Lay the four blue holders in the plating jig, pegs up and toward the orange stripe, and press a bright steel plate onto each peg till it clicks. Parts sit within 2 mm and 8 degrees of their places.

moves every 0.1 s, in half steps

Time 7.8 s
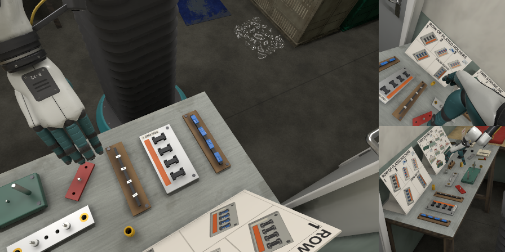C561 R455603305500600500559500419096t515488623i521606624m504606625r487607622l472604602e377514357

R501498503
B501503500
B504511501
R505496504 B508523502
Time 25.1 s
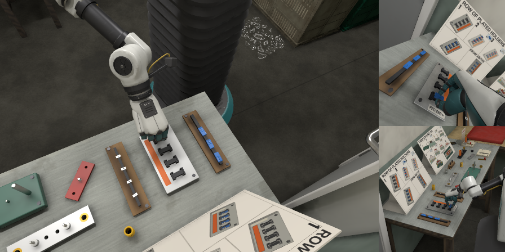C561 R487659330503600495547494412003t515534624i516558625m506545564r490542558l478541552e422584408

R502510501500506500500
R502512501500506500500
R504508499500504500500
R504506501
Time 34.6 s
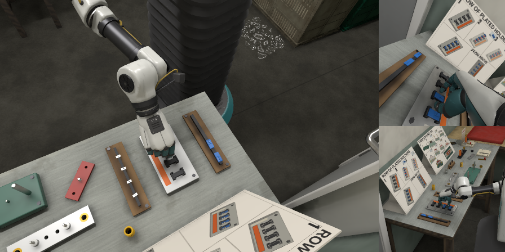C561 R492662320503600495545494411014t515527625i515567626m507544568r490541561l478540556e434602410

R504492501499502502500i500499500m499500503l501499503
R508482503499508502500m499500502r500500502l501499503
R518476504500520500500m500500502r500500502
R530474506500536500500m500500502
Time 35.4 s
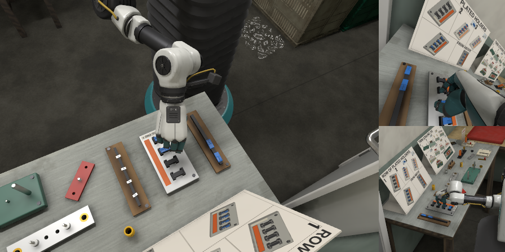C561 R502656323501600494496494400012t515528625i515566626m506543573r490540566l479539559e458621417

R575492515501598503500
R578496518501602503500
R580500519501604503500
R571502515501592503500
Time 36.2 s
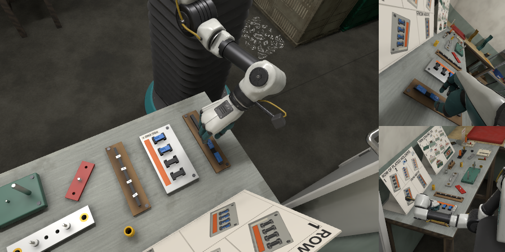C561 R525657327495600497411494454012t515528625i515566626m506544574r490540566l479539559e512621410

R505500504500506500500
hold
hold
hold
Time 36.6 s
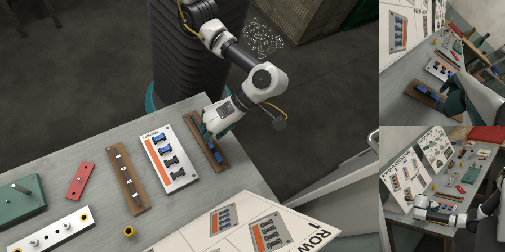C561 R526658327494600497409494458012t515528625i515566626m506544574r490540566l479539559e513621410

R496510499
R495520496503502499500
R494522494
R497516495
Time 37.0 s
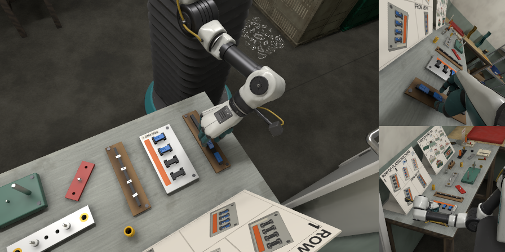C561 R525662326495600499409495459012t515528625i515566626m506544574r490540566l479539559e513621409

R498510499
R499504502
R501500503
hold
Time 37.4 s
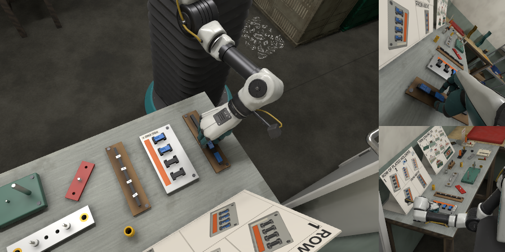C561 R525663326495600498409495459012t515528625i515566626m506544574r490540566l479539559e513621409

hold
R499496502
hold
hold
hold
R499496504
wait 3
Rt500506500i500494500
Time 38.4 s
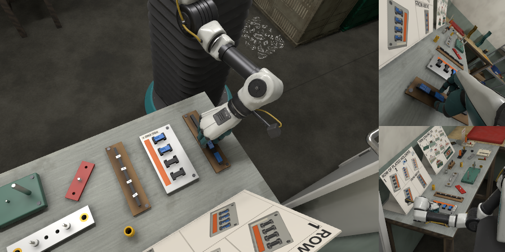C561 R525663326495600498409495459012t515528625i515566626m506544574r490540566l479539559e512621409

hold
Rt500506500i501494500
Rt500506500i501494500
Rt500506500i501494500
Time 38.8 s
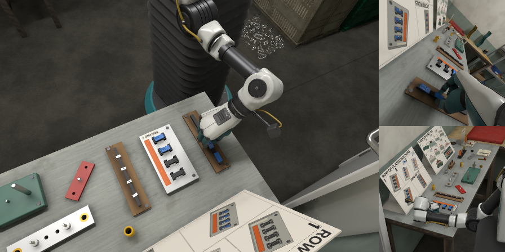C561 R525663326495600498409495459003t515534625i516560626m506544574r490540566l479539559e512621409

Rt500504498i500495498
Rt501508497i501492497m500500497r500500497l500501498
hold
R499492502500498500500t501510497i501491497m500500497r500500497l501500497
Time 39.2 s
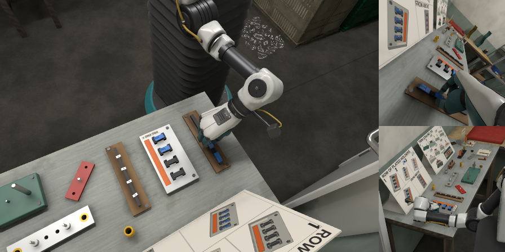C561 R525663326495600498409495459002t515534625i516559626m506544572r490540563l479540557e512621409

R497484501500494500500m500500497r500500497l501500498
R491478497500486500500
R483474494500472500500m500500497r500500497l500500498
R472474489498454499500
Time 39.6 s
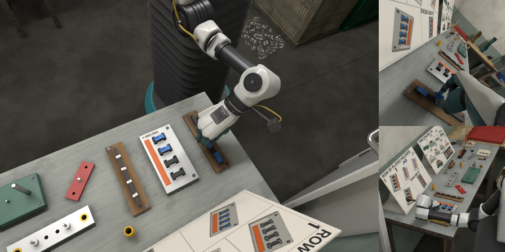C561 R522659325495600498415495447002t515535625i516559626m506544568r490540560l479540555e510622410

R461476485498436499500m500500497r500501498l500500498
R450480479498420499500
R441482474500404500500m500500497r499501498l500501499
R436486470500394500500
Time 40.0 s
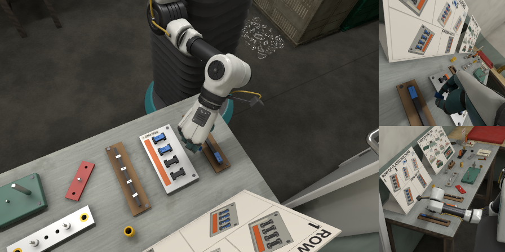C561 R514657321497600496449495414002t515535625i516559626m507544566r490541559l479540553e490626414

R435490468498392499500
R440496471499398497500
R447500476499406497500
R458504482501422498500
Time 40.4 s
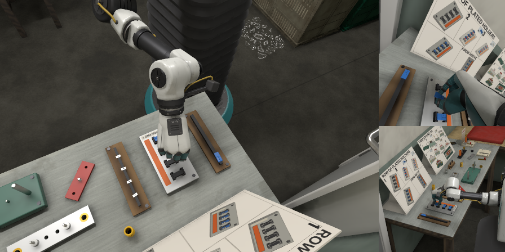C561 R501656314501600494523494403002t515535625i516559626m507544565r490541558l478540553e454616410

R467506485501442498500
R477508488499460497500
R486508491499478497500
R493506496501488498500
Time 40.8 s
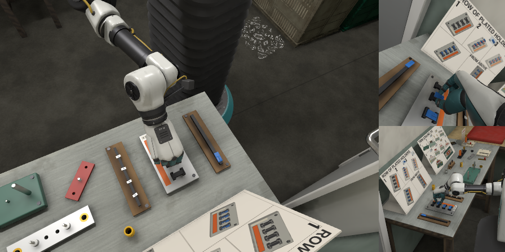C561 R497658312503600494546494411002t515535625i516559626m507544565r490541558l478540553e442606405

R498502499
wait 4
R502498501
hold
hold
hold
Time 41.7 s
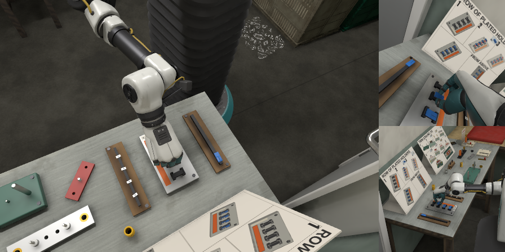C561 R497659312503600495547494412002t515535625i516559626m507544565r490541558l478540553e442606405

R502504501499502502500
R502510501499504502500
R501512503500504500500
R501510503
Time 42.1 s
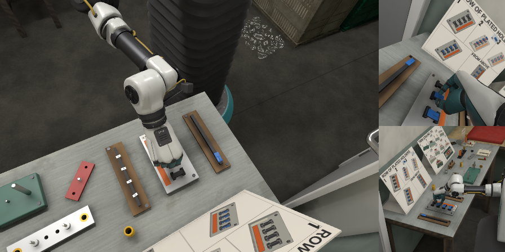C561 R497661312503600495545494411002t515535625i516559626m507544565r490541558l478540553e444608405

R501508503500502500500
hold
R502500501
hold
hold
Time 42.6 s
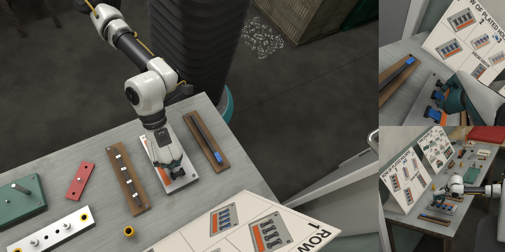C561 R497662312503600495545494411002t515535625i516559626m507544565r490541558l478540553e445609406

R501498503
hold
Rt501505499i501496499r500501500
Rt500499500i500499500r500500499
Rt500498500i500502500r500499500
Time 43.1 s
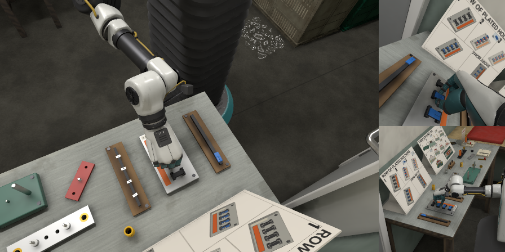C561 R496662312503600495545494411002t515534625i516559626m507544565r490542558l478540553e445609406

Rt500496500i499504500r500499500
Rt500494499i499507499m500500502r500500502l500500502
Rt500495500m500501504r500500504
Rt500497500i500503500m500500504r500499504
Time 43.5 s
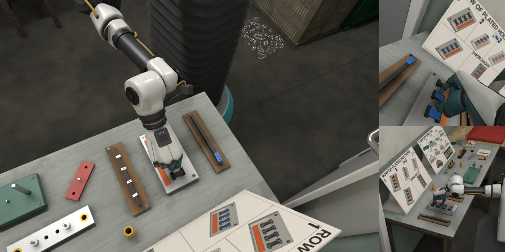C561 R496662312503600495545494411012t515528624i515565625m507544567r490541560l478540554e445609406

Rm500500504r500498503l500500502
R504492501500498500500r500499503
R506484502500492500500l500500502
R516476501500480500500m499500502
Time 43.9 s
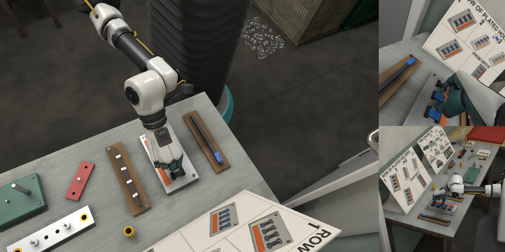C561 R497661312503600495546494412013t515527625i515566626m507544570r490539564l478540556e444608406

R527472503500464500500r500501502l500500502
R542472501500446500500m500500502
R554478503500428500500m500500502
R562482504500416500500l501499501
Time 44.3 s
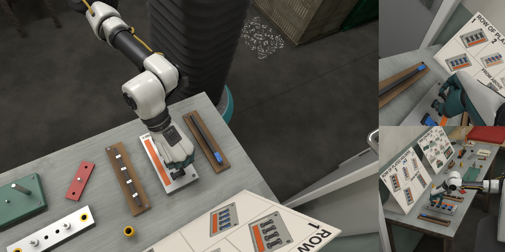C561 R504657312504600496573494432013t515527625i515566626m506544573r490540566l478540558e445605400

R566488503500412500500
R570490505501408498500m500500501
R575494504501404498500
R575496504501402498500
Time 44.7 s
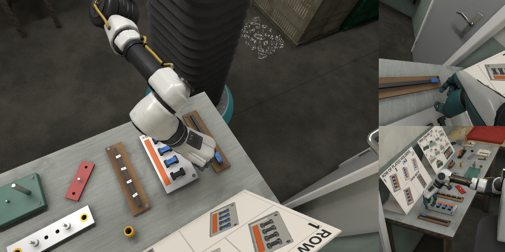C561 R517656313506600499599494486013t515527625i515566626m506544574r490540566l479539559e462606389

R570500507500410500500
R557502506500424500500
R538502506500448500500
R521502505500468500500
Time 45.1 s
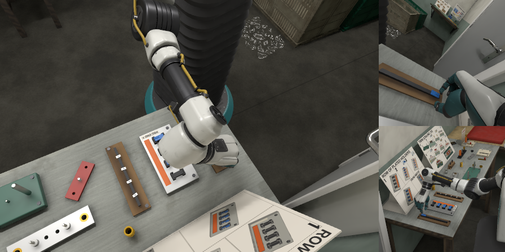C561 R528657313506600502593493536013t515527625i515566626m506544574r490540566l479539559e487601377

R509502505499486502500
hold
hold
R499496504500500500500
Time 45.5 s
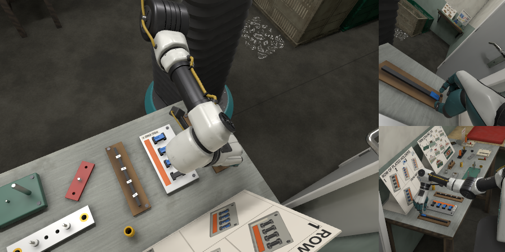C561 R529658314506600503590494542013t515527625i515566626m506544574r490540566l479539559e490600376

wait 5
R499494504
hold
hold
R501496504
hold
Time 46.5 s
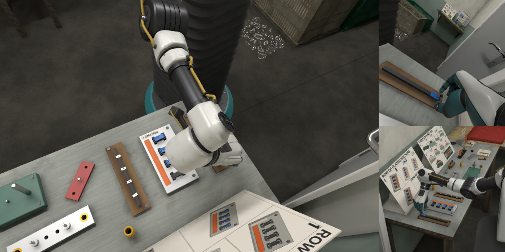C561 R529658314506600503590494542013t515527625i515566626m506544574r490540566l479539559e490600376

R501498504
R503508509500502500500
R504518514
R504520514500502500500
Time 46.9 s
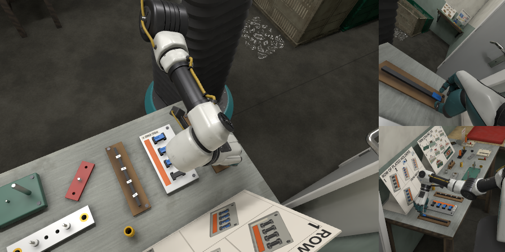C561 R530660315506600503591494541013t515527625i515566626m506544574r490540566l479539559e490601377

R503516509
R502510507
R501506504
hold
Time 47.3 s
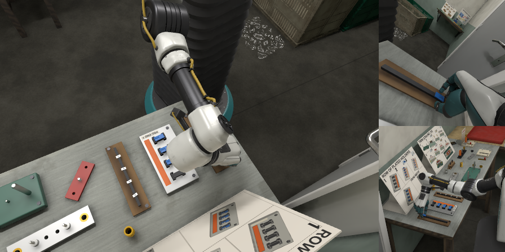C561 R530663316506600503591494541013t515527625i515566626m506544574r490540566l479539559e490602377

hold
hold
Rt500506500i500494500
hold
Rt500505500i500494500
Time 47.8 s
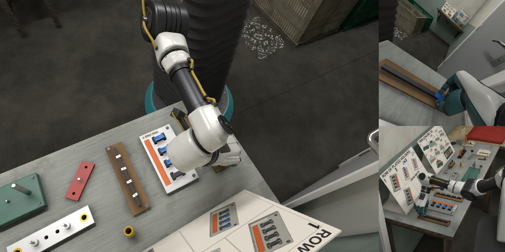C561 R530663316506600503591494541005t515532625i515561626m506544574r490540566l479539559e490602377

Rt500505500i501494500
Rt500505500i501494500
Rt500502499i500496499
Rt501506498i501493497m500500499r500500499l500500499
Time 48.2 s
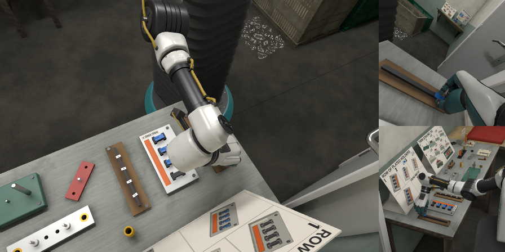C561 R530663316506600503591494541003t515533625i516558626m506544574r490540566l479539559e490602377

Rt501508497i501492497m500500497r500500497l500500497
R499494502498502499500t501510497i501492497
R497486501498506499500m500500497r500500497l501501498
R492478499500514500500t501508498m500500497r500500497l501501498
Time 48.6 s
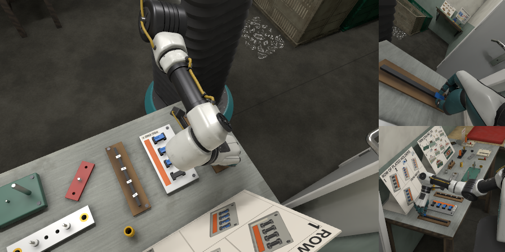C561 R530662315506600502592494539002t515534624i516558626m506544571r490540562l479540556e489602378

R480472496500530500500m500500497l501501498
R468472489500546500500m500500497r500500497l500500498
R451474483500570500500
R442476478500588500500m500500497r500501498l500501498
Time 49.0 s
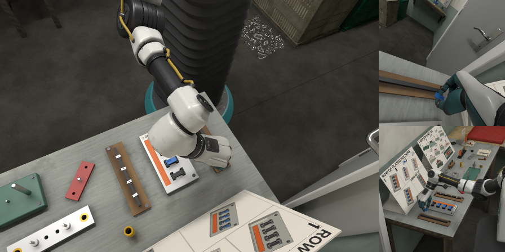C561 R522657312505600500600495503003t515534625i516558625m506544567r490540559l479540554e475606383

R436482476500598500500
R437486475498600499500
R437494475498600499500i501492498m500500498r500501499
R439500475498598499500
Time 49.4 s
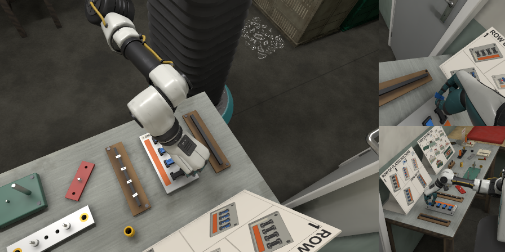C561 R510656307505600497580494441003t515534625i516558626m506545565r490541558l479542552e455607393

R446506478498584499500
R458508482498568499500
R472510489499546502500
R483512494499526502500
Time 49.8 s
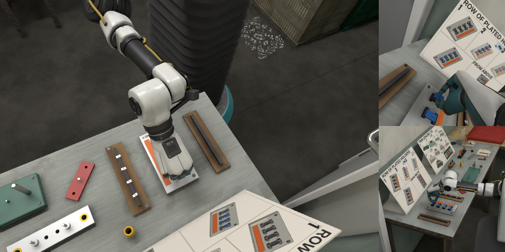C561 R502658304504600495550494414003t515534625i516558626m506545564r490542558l479542552e452610399

R492510497499512502500
hold
hold
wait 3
R502498501
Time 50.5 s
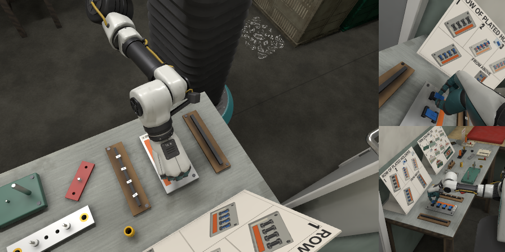C561 R501659303503600495547494412003t515534625i516558626m506545564r490542558l479542552e453611400

hold
hold
R502496501
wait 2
R501504503500502500500
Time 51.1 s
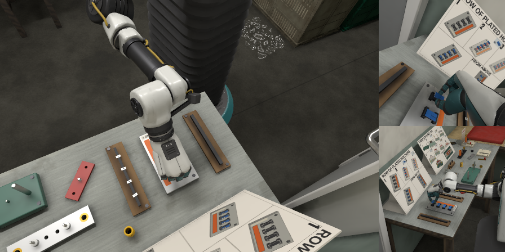C561 R501659303503600495547494412003t515534625i516558626m506545564r490542558l479542552e454611400

R501510503
R504512501500502500500
R504508501
R502504501
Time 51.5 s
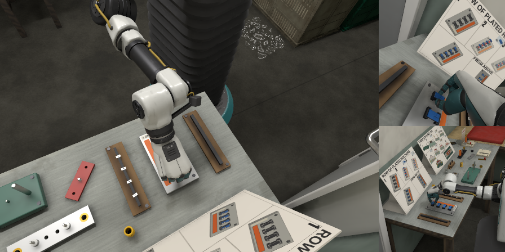C561 R502661303503600495546494411003t515534625i516558626m506545564r490542558l479542552e456612400

R499504502
hold
hold
hold
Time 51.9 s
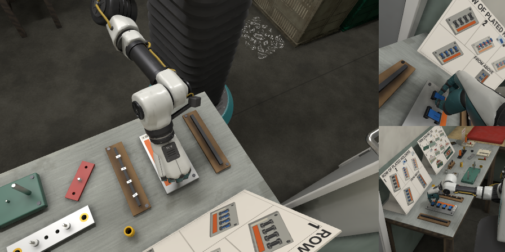C561 R501662303503600495546494411003t515534625i516558626m506545564r490542558l479542552e456612400

Rt501507498i501494498
Rt500502499i500498499
Rt500499500i500501500
Rt500497500i500503500
Rt500495500i499505500
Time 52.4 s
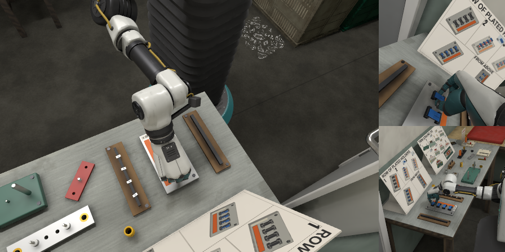C561 R501662303503600495546494411006t515531625i516560626m506545564r490542558l479542552e456612400

Rt500493500i499508500m500501503r500500502l500499502
Rt500497500i499506500m500501504l501497503
Ri500503500m500500505r500499506l501498504
R499494502500502500500m500497505l500498503
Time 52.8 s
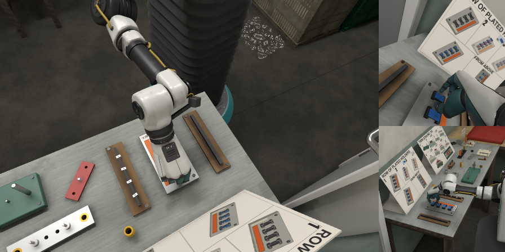C561 R502662303503600495546494411014t515527625i515567626m507545569r491541562l479539556e456612400

R492478504500510500500i500499500m500498505r500499505
R480462508502522501500l500500502
R459452516504546501500m500500502
R438454521506568502500m500501502
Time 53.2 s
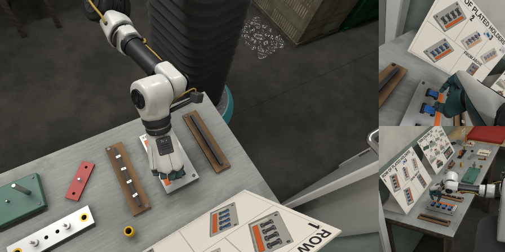C561 R496656305502600496526496404012t515527625i515566626m507543573r491540566l479539558e451610401

R425460523506584502500l500500501
R423470523506586502500l500500501
R439480518506568502500
R462488513504544501500
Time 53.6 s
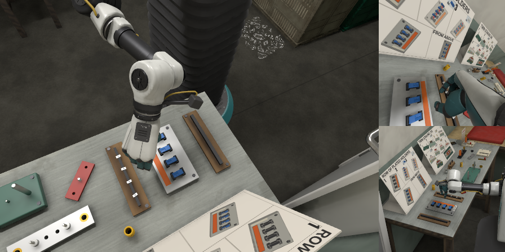C561 R483651309501600499477500403013t515527625i515566626m507544574r491540566l479539559e446607403

R483494507502520501500
hold
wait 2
Ri500501500
Rt500492501i499510501
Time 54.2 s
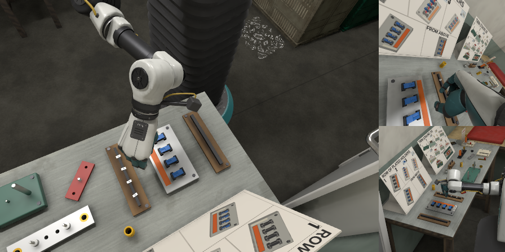C561 R481651309500600500471500404013t515527625i515567626m507544574r491540566l479539559e445607403

Rt500478502i499524501
Rt500468500i499533499
Rt501471498i501526498
Rt500481496i501516496
